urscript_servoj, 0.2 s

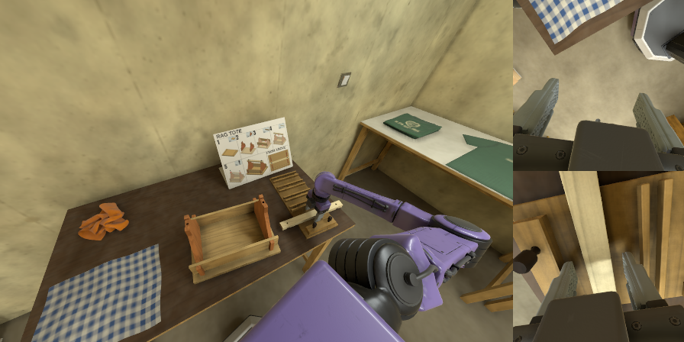R joints 120 119 40 112 -85 -90 -45, 297 -523 35, 0 0 -100, 96 -28 0, 58. L joints 106 102 92 131 -31 -134 30, 330 400 300, 0 0 -100, -77 -64 0, 94. Torso joints 825. Base. Head -38 44. Camera 115 -51 725, 57 -44 -69, -61 -79 0
servoj([2.0958, 2.0705, 0.7061, 1.9573, -1.4915, -1.5683, -0.7820]) # right
rq_move(98) # right
servoj([1.8495, 1.7871, 1.6133, 2.2929, -0.5400, -2.3400, 0.5211]) # left
rq_move(0) # left
set_torso([0.825])
set_base([0.000, 0.000, 0.0000])
set_head([-0.6613, 0.7680])

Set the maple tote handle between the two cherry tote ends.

servoj([2.1173, 2.0721, 0.6676, 1.9425, -1.5166, -1.5426, -0.7948]) # right
servoj([1.8497, 1.7889, 1.6100, 2.2940, -0.5449, -2.3361, 0.5173]) # left
set_torso([0.826])
set_base([0.000, 0.000, -0.0001])
